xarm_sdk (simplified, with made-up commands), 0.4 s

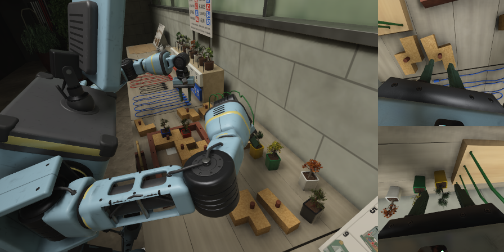R 660 -67 114, 51 11 -85, -21 98 0, 64. L 541 372 120, 1 -2 -100, -91 42 -1, 34. Base. Camera 293 -581 601, 21 80 -56, 95 -31 -8
right.set_servo_cartesian([660.1, -67.2, 114.4, 179.8, 31.3, -168.1])
right.set_gripper_position(494)
left.set_servo_cartesian([540.5, 372.2, 119.8, -179.4, -0.7, -114.7])
left.set_gripper_position(261)
base.move(0.0, 0.0, 0.0)

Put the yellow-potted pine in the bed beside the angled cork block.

right.set_servo_cartesian([661.3, -67.0, 110.9, 179.8, 32.0, -168.1])
left.set_servo_cartesian([540.6, 372.4, 119.6, -179.4, -0.7, -114.7])
base.move(-0.2, 0.2, 0.0)
